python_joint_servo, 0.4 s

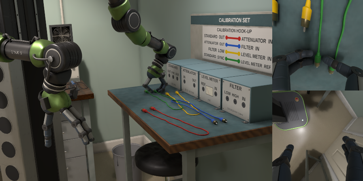R joints 5 -35 120 0 -112 0, 215 -233 927, 23 -2 -97, 97 -9 23, 126, tips 0 -75 146, 12 74 147, -12 74 147. L joints 70 23 44 -19 -103 -22, 182 635 840, -5 4 -100, -70 -71 0, 22, tips 0 20 128, 12 -19 130, -12 -18 130. Torso joints 816. Base. Camera 707 -903 1257, -37 90 -24, 93 37 -5
right.servo_j([0.088, -0.607, 2.089, 0.003, -1.952, 0.001])
right.gripper.move(0.126)
right.move_thumb(0.000, -0.075, 0.146)
right.move_index(0.012, 0.074, 0.147)
right.move_middle(-0.012, 0.074, 0.147)
left.servo_j([1.229, 0.406, 0.766, -0.331, -1.798, -0.384])
left.gripper.move(0.022)
left.move_thumb(0.000, 0.020, 0.128)
left.move_index(0.012, -0.019, 0.130)
left.move_middle(-0.012, -0.018, 0.130)
torso.move(0.816)
base.move(0.000, 0.000, 0.000)

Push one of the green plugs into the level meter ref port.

right.servo_j([0.080, -0.606, 2.092, 0.005, -1.956, 0.009])
left.servo_j([1.229, 0.413, 0.743, -0.328, -1.777, -0.377])
left.gripper.move(0.011)
left.move_thumb(0.000, 0.017, 0.130)
left.move_index(0.012, -0.012, 0.130)
left.move_middle(-0.012, -0.012, 0.131)
